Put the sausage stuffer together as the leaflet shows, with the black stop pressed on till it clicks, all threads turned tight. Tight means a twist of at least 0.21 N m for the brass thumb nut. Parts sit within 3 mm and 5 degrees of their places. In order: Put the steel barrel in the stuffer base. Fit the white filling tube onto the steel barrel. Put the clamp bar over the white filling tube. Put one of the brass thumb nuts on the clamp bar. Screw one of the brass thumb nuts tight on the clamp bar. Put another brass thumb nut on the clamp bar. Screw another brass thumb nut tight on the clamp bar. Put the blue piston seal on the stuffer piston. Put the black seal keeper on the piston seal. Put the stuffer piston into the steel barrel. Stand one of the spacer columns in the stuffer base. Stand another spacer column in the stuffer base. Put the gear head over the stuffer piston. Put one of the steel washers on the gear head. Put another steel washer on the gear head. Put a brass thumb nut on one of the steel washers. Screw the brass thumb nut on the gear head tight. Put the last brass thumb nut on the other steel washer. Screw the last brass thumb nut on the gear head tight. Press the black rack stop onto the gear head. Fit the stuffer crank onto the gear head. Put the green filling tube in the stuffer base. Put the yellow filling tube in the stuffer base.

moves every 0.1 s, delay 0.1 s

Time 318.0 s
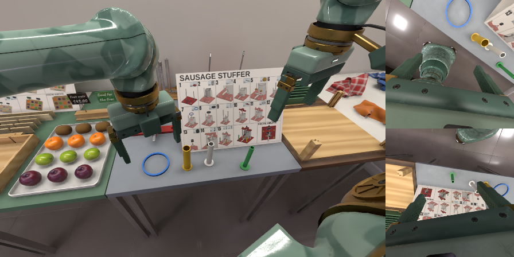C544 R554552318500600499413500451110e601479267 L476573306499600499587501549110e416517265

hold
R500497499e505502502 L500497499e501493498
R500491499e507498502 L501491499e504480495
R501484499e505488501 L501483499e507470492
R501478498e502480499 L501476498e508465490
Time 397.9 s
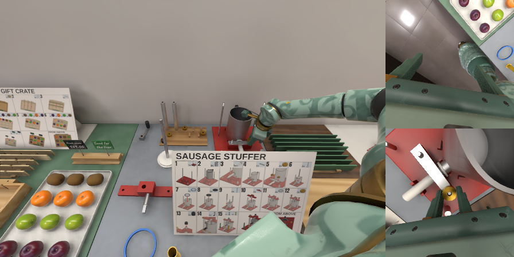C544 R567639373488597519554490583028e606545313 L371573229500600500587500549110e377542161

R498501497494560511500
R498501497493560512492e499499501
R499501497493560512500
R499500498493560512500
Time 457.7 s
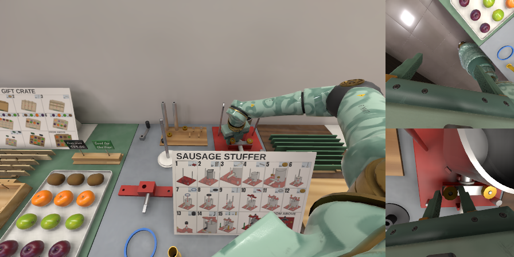C544 R546639373508598519599491507037e592551324 L371574230500600500587500549110e377542161

R501499499506559511500
R499499500506559511500
R501500500506559511500
R501499500506559512500
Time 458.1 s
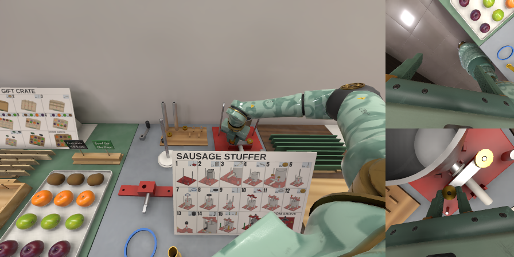C544 R546639373508598519570508429027e592553324 L371573230501600500587500549110e377542161

R502500499506555511492
R502500499504535507500
R502500498501514503500
hold
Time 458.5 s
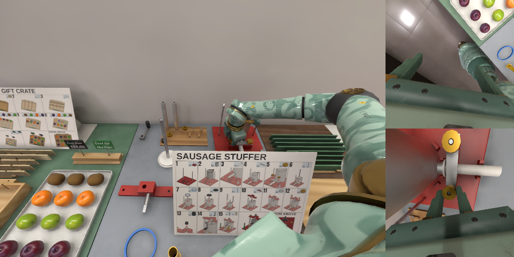C544 R545639373508598519523517404028e593555323 L371573230500600500587500549110e377542161

R502500498500500500500
R501499499500500500500
hold
hold
R501499499
R500499499500500500500
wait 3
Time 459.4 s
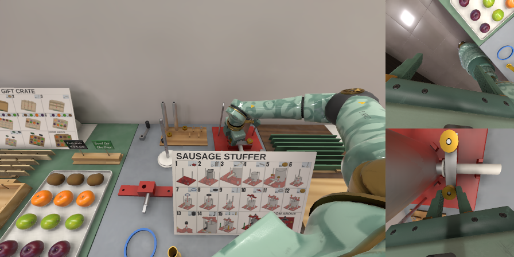C544 R545639373508598519522516404027e592555323 L371573230500600500587500549110e377542161

R501499499500495499510
R502500499498475495509
R502500498496454491500
R501499499495443489500
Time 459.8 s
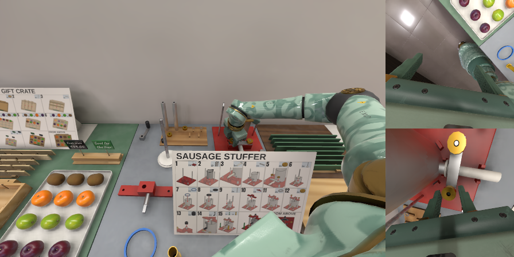C544 R546639373508598519554512417037e593554323 L371573230500600500587500549110e377542161

R501499499494441489500
R500499500494440489500
R500500500495441489500
R500500500495441489500e496492504
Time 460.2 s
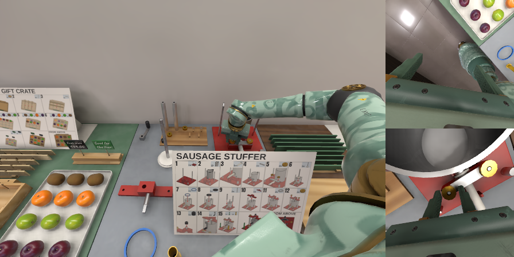C544 R546639373507598519599495488037e592552324 L371573230500600500587500549110e377542161

R500500500495449490485
R500499500499489497500
R499500499503532506500
R499500499505555511500
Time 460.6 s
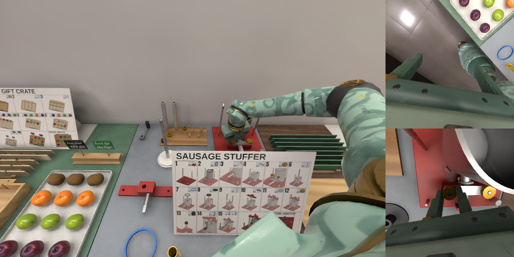C544 R546639373508598519599490508028e592551324 L371573230500600500587500549110e377542161

R500500499506560512492
R500500499506560511500
R500500499505560511500e500505499
R500499499506559512500
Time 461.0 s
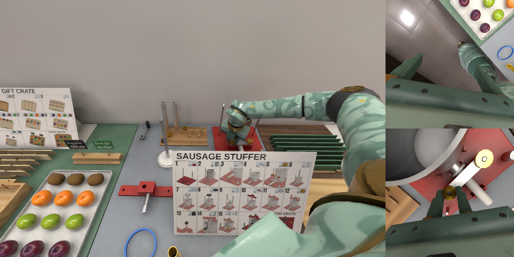C544 R546639373509598518570507429027e592554323 L371574230500600500587500549110e377542161

R501499499506551511510
R501499498502511503509
R501499498497468494500
R500499500495445490500
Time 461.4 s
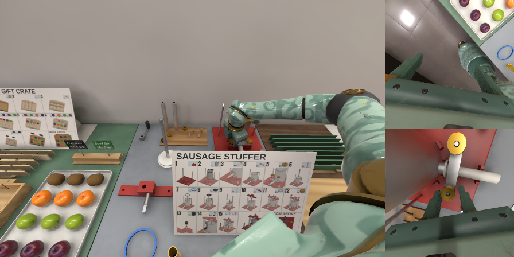C544 R546639373508598519554512417037e593554323 L371573230500600500587500549110e377542161

R500500501494441489500e497492504
R501500500494441489500
R500499500495441489500
R500499500495441489500
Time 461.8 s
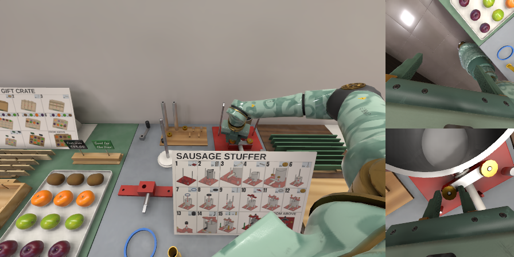C544 R546639373508598519599495487037e592551324 L371573230500600500587500549110e377542161

R500499500495449490485
R500499500499489497500
R500500500503533506500
R499500500505555511500e502503498
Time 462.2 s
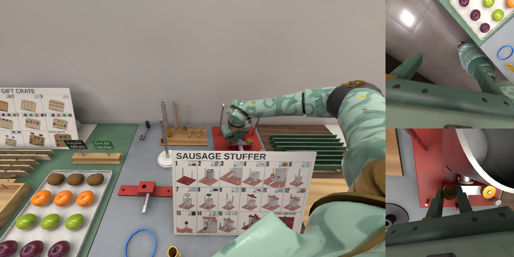C544 R546639373508598519599490508028e592551324 L371573230500600500587500549110e377542161

R500500500506560512500
R500500500506560511492
R501500499506559511500
R501500499506559512500
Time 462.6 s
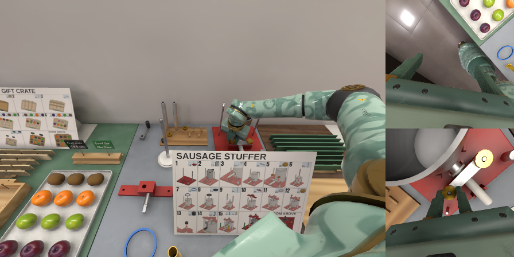C544 R546639373509598519570507429027e592553323 L371573230500600500587500549110e377542161

R501500499506551511510
R501500499502512503509e500499500
R501499499497468494500
R500499500495445490500
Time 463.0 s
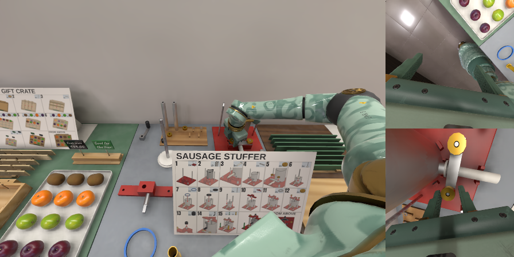C544 R546639373508598519554512417037e592554323 L371573230500600500587500549110e377542161

R500500500494441489500
R500500500494441489500
R500499500494441489500
R500499500495441489500
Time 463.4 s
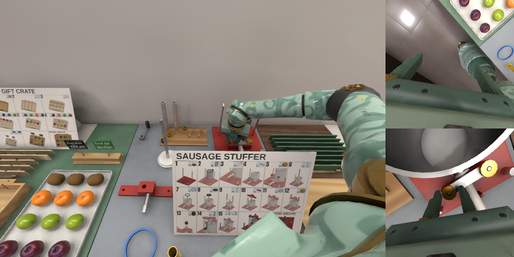C544 R546639373508598519599495487037e592552324 L371574230500600500587500549110e377542161

R500500500495449490485e497492503
R500500500499488498500
R500499500503532506500
R499499499505555510500
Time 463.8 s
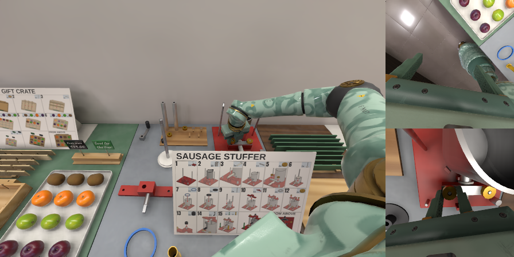C544 R546639373508598519599491507028e592551324 L371574230500600500587500549110e377542161

R500499500506559511500
R500500500506559511492
R501500500506559512500e502504498
R501501500506559512500
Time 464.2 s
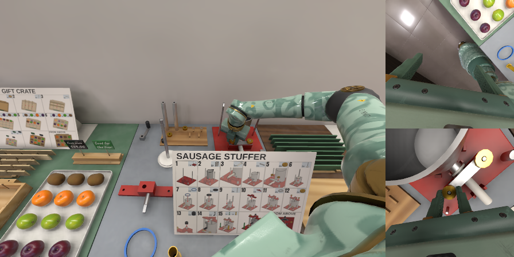C544 R546639373508598518570507429027e592554323 L371574230500600500587500549110e377542161

R501500499506556511500
R502500499504535507500
R502500498502514503500
R502500498
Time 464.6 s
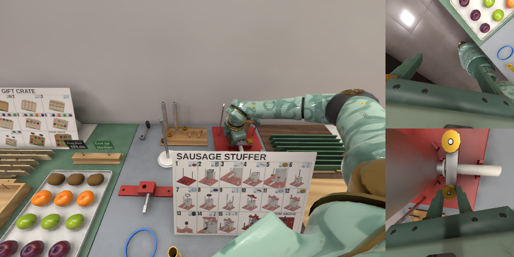C544 R545639373507598519523516404028e593555323 L371574230500600500587500549110e377542161

hold
R501499499500500500500
hold
hold
R501499499
R500499499500500500500
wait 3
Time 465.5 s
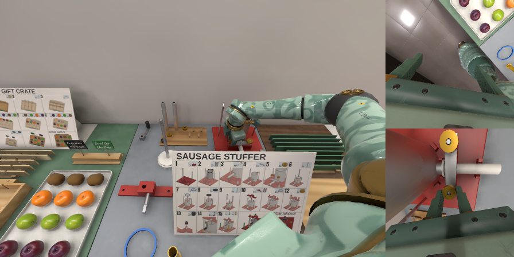C544 R545639373508598519522516404027e593555323 L371574230500600500587500549110e377542161

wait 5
R501500499498475495510
R502500498496451490509
R502499499495441489500
R501500500494441489500
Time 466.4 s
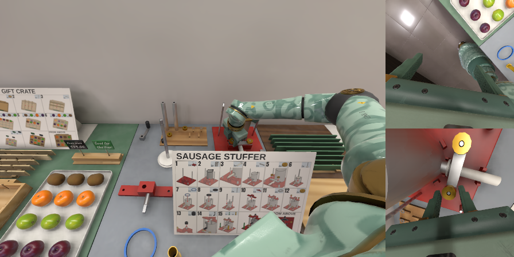C544 R546639373508598519563510423036e593554323 L371574230500600500587500549110e377542161

R500500500494441489500
R500499500494441489500
R500499500494441489500e498490503
R500499500495449490485
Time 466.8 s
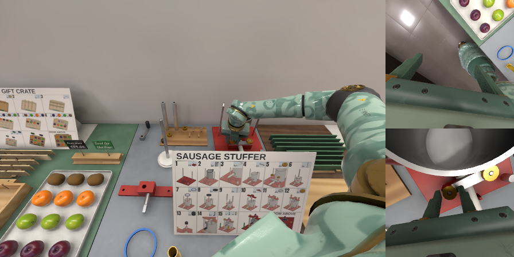C544 R546639373508598519600493498036e592551324 L371574230500600500587500549110e377542161

R500499500500489498500
R500500499503532506500
R500500499505554511500
R500500499506560511500
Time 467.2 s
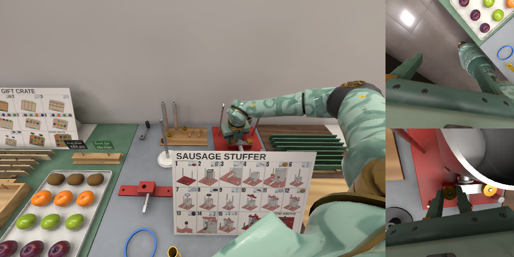C544 R546639373508598519600492497028e592552324 L371573230500600500587500549110e377542161

R500500499506561511492
R500500499505560512500
R500500499506559512500e502503498
R500500499506551510510
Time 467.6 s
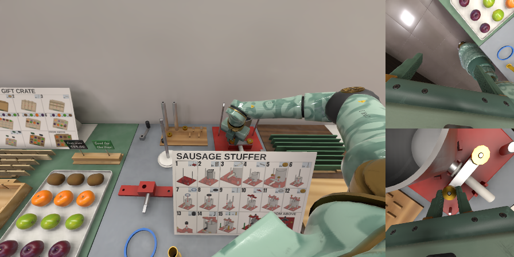C544 R546639373508598518562509422027e593554323 L371573230500600500587500549110e377542161

R501499498502512503509
R501499499497468495500
R501499500495445490500
R499499501494441489500
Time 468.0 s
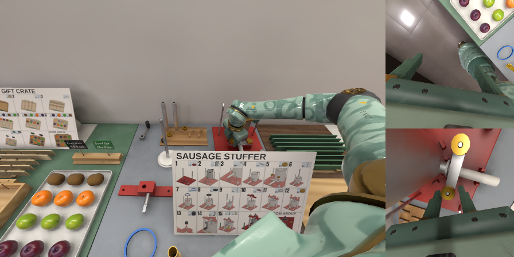C544 R546639373508598519563510423037e593554323 L371573230500600500587500549110e377542161

R500500500494441489500
R500500500495440489500
R500499500495440489500e497492503
R500499500495449490485
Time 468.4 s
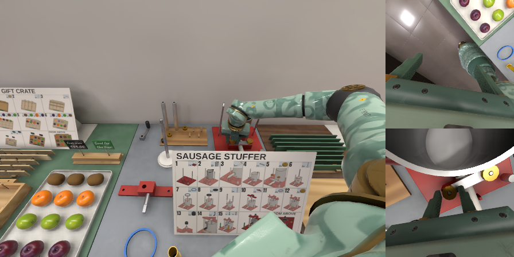C544 R546639373507598519600493499037e592551324 L371573230500600500587500549110e377542161

R500499500499490498500
R500500499503533506500
R499500499505555510500
R500500499506559511500
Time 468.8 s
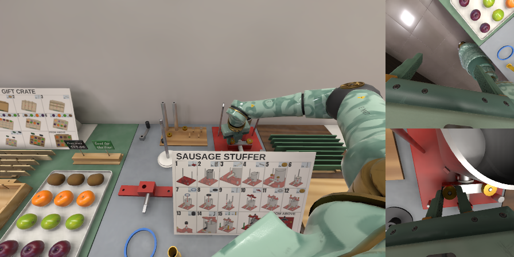C544 R546639373508598519600492497028e592552324 L371574230500600500587500549110e377542161

R500501500506560512492e502504498
R500501500506560512500
R501500499506560512500
R501500499505551510510
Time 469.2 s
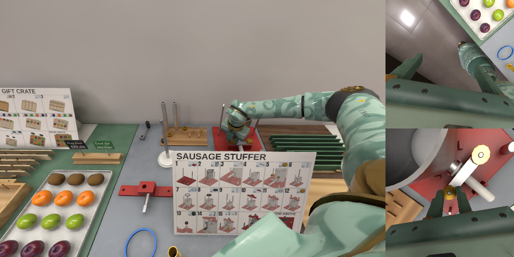C544 R546639373508598519562510422027e593555323 L371574230500600500587500549110e377542161

R501500499501511503509
R501500499498468495500
R500499500496446490500
R500499500495441489500
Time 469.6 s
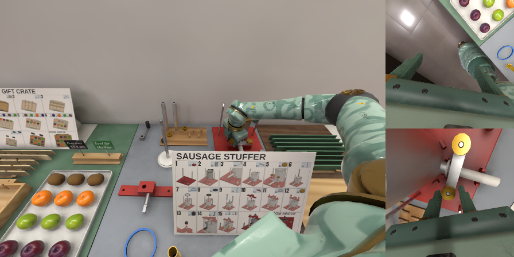C544 R546639373508598519563510423037e593554323 L371574230500600500587500549110e377542161

R500499500494441489500e497491504
R501499500494441488500
R500499500494441489500
R500500500495449490485
